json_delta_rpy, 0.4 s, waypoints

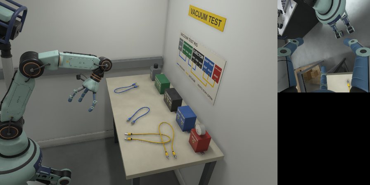R 337 28 267, -57 -35 -74, 63 39 -67, 117, tips 0 -68 147, 57 33 147, -57 33 147. Base. Camera 489 -877 911, 16 82 -55, 98 -17 2

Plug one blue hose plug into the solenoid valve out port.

{"arm": {"position": {"x": -0.1, "y": 0.0, "z": 0.1}, "grip": 0.63, "thumb": {"thumb_x": 0.0, "thumb_y": 10.8, "thumb_z": 0.1}, "index": {"index_x": -15.6, "index_y": -9.2, "index_z": 0.0}, "middle": {"middle_x": 15.2, "middle_y": -9.0, "middle_z": 0.0}}, "base": {"forward": 2.8, "left": 0.3, "turn_left": 0.0}}
